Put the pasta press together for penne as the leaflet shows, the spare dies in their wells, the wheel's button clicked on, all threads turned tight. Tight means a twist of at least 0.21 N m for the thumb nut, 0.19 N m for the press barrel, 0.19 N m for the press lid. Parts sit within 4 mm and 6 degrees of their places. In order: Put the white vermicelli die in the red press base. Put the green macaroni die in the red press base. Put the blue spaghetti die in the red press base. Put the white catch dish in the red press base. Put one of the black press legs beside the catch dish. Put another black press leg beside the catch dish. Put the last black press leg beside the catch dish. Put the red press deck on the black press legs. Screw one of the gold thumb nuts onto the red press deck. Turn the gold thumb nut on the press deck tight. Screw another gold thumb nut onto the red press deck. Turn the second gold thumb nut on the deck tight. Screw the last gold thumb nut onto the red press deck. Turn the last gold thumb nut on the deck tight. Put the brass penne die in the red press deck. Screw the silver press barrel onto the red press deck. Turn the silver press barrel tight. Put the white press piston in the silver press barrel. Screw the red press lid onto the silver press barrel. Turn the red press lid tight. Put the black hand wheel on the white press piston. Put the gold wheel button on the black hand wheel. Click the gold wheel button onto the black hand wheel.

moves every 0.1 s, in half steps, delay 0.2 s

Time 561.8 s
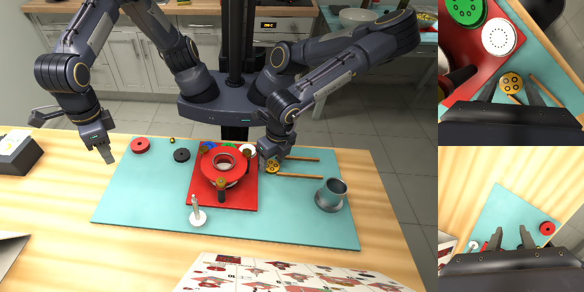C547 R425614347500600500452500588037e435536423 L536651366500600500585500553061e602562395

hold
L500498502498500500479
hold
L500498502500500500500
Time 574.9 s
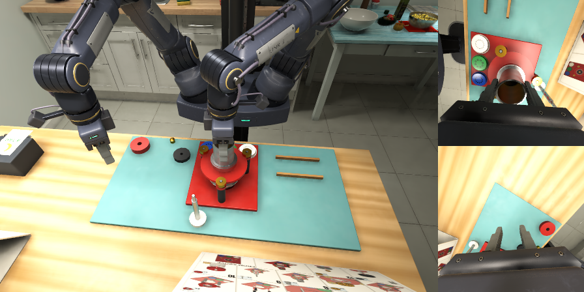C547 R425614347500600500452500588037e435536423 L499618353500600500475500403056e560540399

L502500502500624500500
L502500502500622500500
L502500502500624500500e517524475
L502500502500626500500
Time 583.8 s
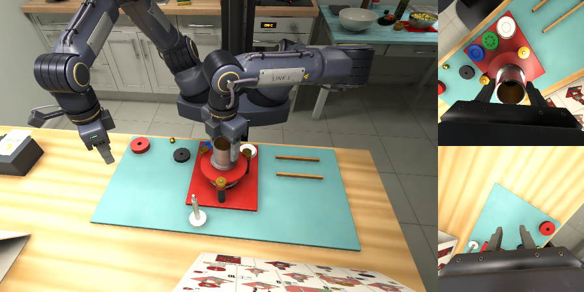C547 R425614347500600500452500588037e435536423 L499619354500600500568500427066e573571377

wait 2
L502498502500450500500
L502498502500400500500e500482508
L502498502500380500500
L502500502498376500500
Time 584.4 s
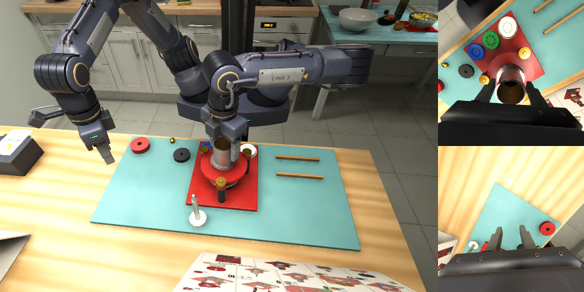C547 R425614347500600500452500588037e435536423 L499619353500600500583500444066e573568378

L500498502498376500500e497476514
L499498504500376502500
L502498502500376500500
L502498502500376500500e493476513
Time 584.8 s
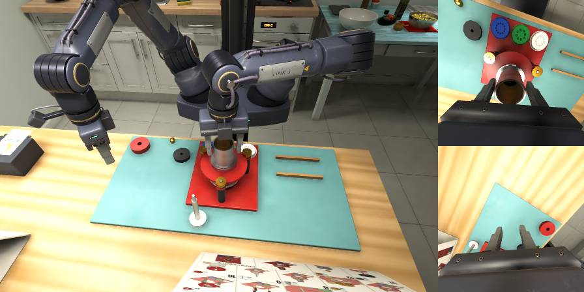C547 R425614347500600500452500588037e435536423 L499619354500600500596500529066e572563381

L500498502500374500500
L502498502500376500500
L502498502498374500500e491476517
L502498502500378500500
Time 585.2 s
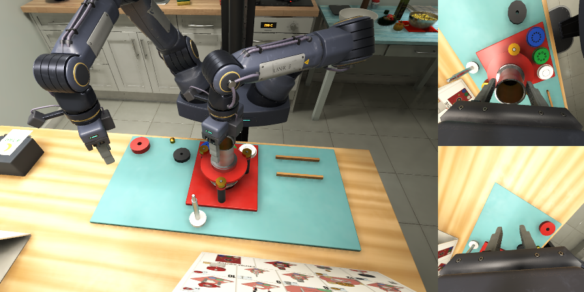C547 R425614347500600500452500588037e435536423 L499619354500600500547500588066e571559384

L502500502500378500500
L502498502500376500500e489476516
L500498502500376500500
L502498502500376500500
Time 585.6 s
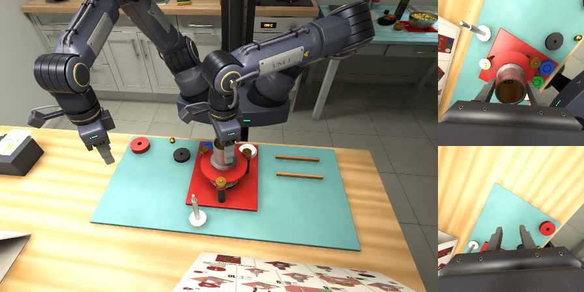C547 R425614347500600500452500588037e435537423 L499619354500600500449500586066e569552389

L500498502498374500500e486478518
L502498502498376500500
L502498500500376500500
L502498502500382502476
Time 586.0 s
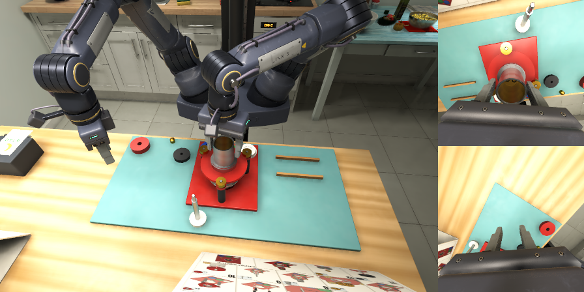C547 R425614347500600500452500588037e435536423 L499619354500600500401500515066e566547393

L500498502500424502500e492492509
L502500502500470500500
hold
hold
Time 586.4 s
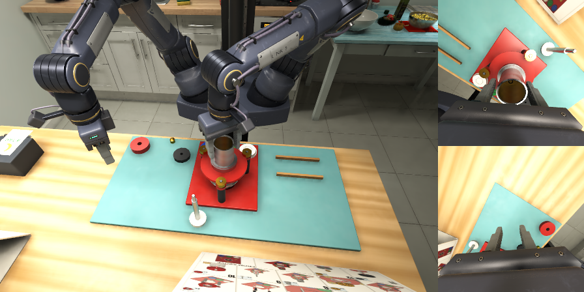C547 R425614347500600500452500588037e435537423 L498619354500600500413500450055e564544395

hold
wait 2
L504500501500550500500
L504500501500600500500
L504500501500622500500e517524477
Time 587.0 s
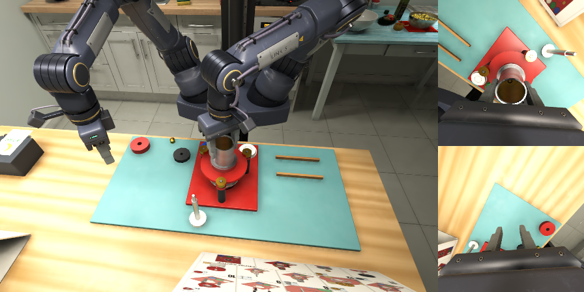C547 R425614347500600500452500588037e435537423 L499619354500600500408500461055e564545395

L504500501500626500500
L504500501500624500500
L502500500500624500500e512528478
L502500502500624500500
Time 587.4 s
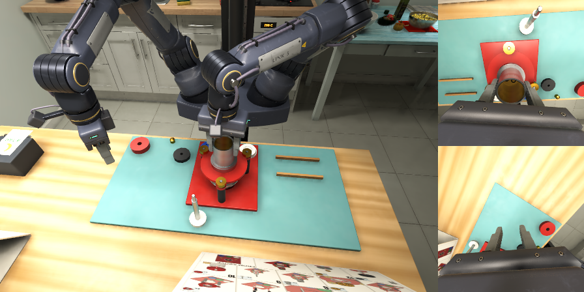C547 R425614347500600500452500588037e435536423 L499619354500600500412500547055e567549391

L502500502500624500500e512530478
L502500502500624500500
L502500502500626500500
L502500502500628500500e508532479
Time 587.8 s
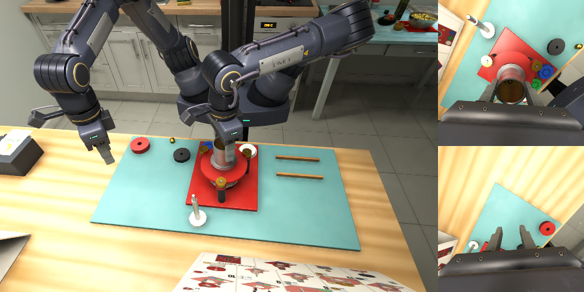C547 R425614347500600500452500588037e435536423 L499619353500600500481500598055e570555387

L501500504500626500500
L501500504500622500500
L501500504500624500500e506530481
L501500504500624500500
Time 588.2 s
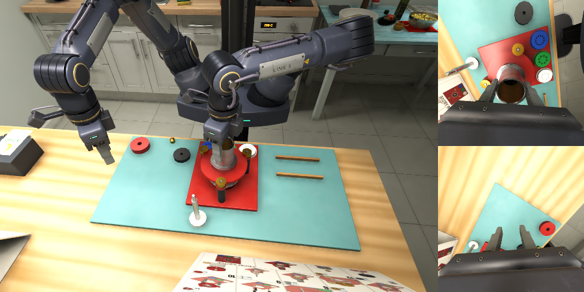C547 R425614347500600500452500588037e435537423 L499619353500600500566500575055e572560383

L501498504500624500500e503532482
L503498507500626500500
L503498507500626500500
L503498507500624500500e501528486
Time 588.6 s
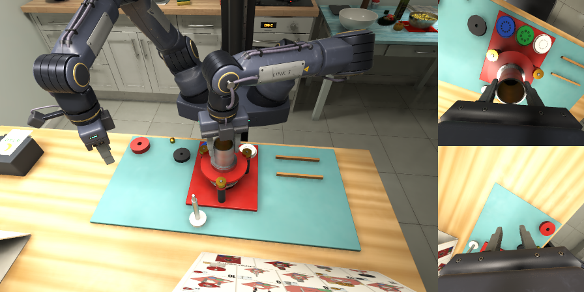C547 R425614347500600500452500588037e435536423 L499619353500600500600500495055e572566380

L503498505500618500511
L503498505500574500500
L505498505500530500500
hold
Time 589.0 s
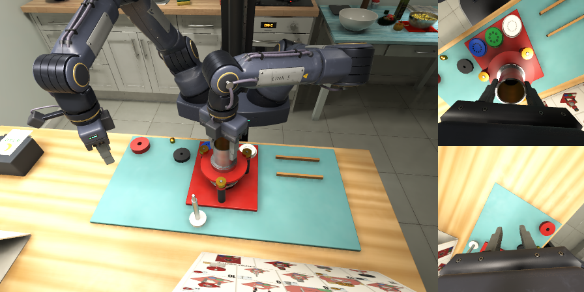C547 R425614347500600500452500588037e435536423 L499619353500600500572500430056e573570378

hold
hold
hold
hold
L498500502
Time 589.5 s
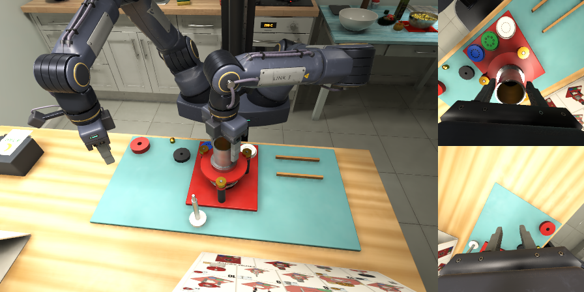C547 R425614347500600500452500588037e435536423 L499619354500600500568500426066e573570378

hold
hold
hold
L502498502500450500500e498496502
L502498502500400500500
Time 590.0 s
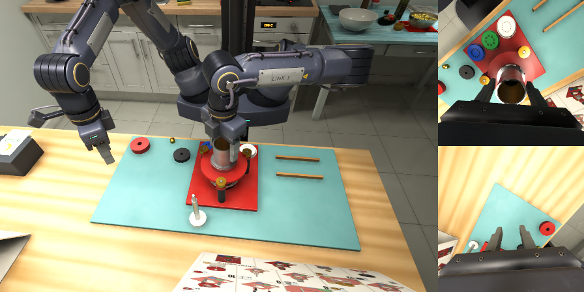C547 R425614347500600500452500588037e435536423 L499619353500600500568500426066e573570377

L502498502500378500500
L502498502500374500500e496476511
L502498502500374500500
L500498502500374500500e496478511
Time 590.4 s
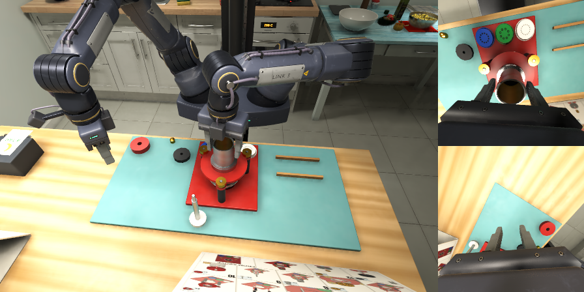C547 R425614347500600500452500588037e435536423 L499619353500600500599500484066e572566380

L502498502500376500500
L500500502500376500500
L502498502500374500500e493476515
L502498502500376500500
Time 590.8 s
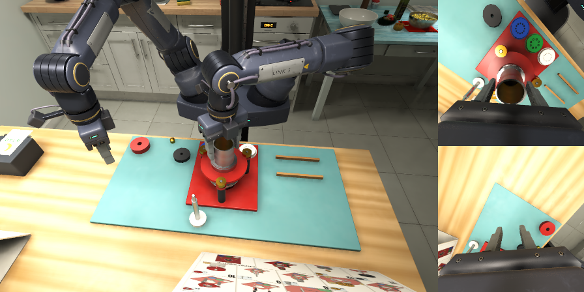C547 R425614347500600500452500588037e435536423 L499619354500600500573500568066e571560383

L502498502500376500500
L500498502500374500500e489476514
L500498502498374500500
L502500502500374500500
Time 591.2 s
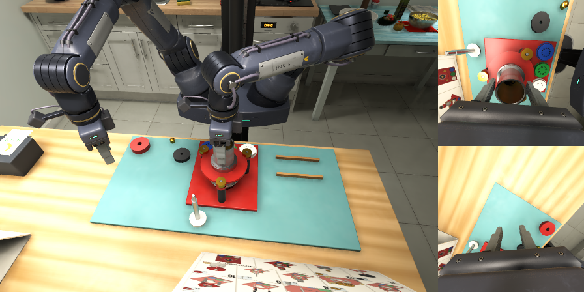C547 R425614347500600500452500588037e435536423 L499619353500600500493500600066e570555386

L502498502500376500500e489480516
L502498502500376500500
L502498502500374500500
L502498502500386500476e487482516
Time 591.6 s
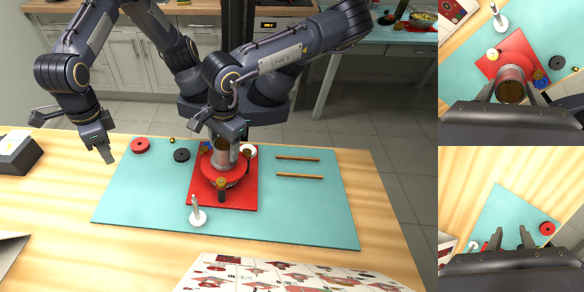C547 R425614347500600500452500588037e435537423 L499619354500600500417500556066e567550390

L502498500500426500500
L502498502500472500500
hold
hold
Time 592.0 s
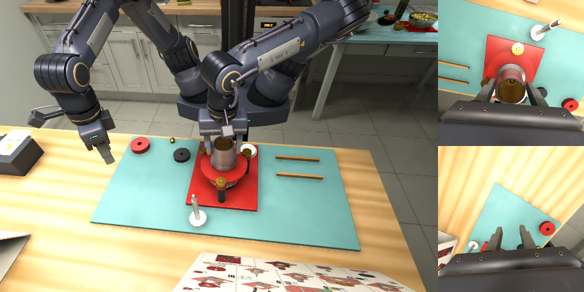C547 R425614347500600500452500588037e435537423 L499619353500600500400500493060e565547393

hold
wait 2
L502500502500550500500
L502500502500598500500
L502500502500622500500e515526476
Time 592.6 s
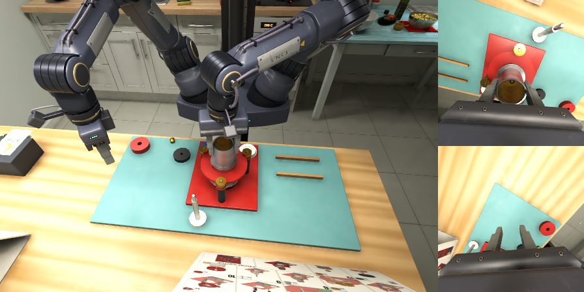C547 R425614347500600500452500588037e435537423 L499619353500600500400500495055e566547392

L502500502500622500500
L502500502500622500500
L500500502500622500500e512530480
L500500502500622500500
